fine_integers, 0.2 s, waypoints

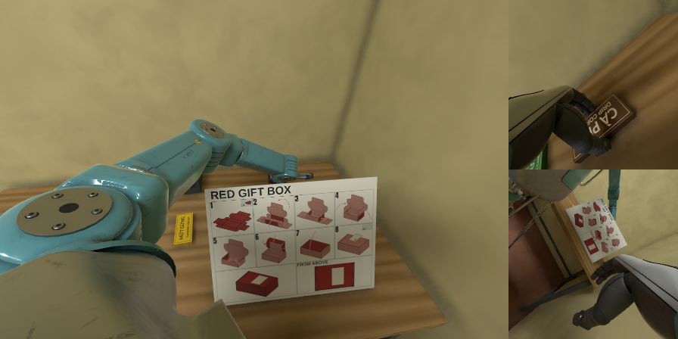R 330 -292 125, 33 15 -93, 24 94 24, 70, tips 15 4 124, 21 89 126, 4 89 125. L 574 493 15, 1 1 -100, -41 -91 -2, 55, tips 15 -11 125, 21 -81 126, 4 -81 126. Base. Head 51 38. Camera 122 67 595, 49 62 -61, 78 -62 0
32979,-29237,12533,4011,27879,2828,7007,1513,401,12437,2071,8916,12563,382,8900,12535,57366,49335,1509,-30558,6593,-139,5482,1469,-1122,12459,2125,-8104,12555,442,-8104,12573,0,0,0,8984,6605

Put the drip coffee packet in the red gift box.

33022,-29197,12538,4010,27882,2824,7026,1519,404,12438,2067,8921,12560,379,8909,12532,57339,49466,1309,-30501,6567,-120,3871,1569,-2022,12359,2125,-7704,12455,442,-7904,12473,-13,7,0,8959,6617
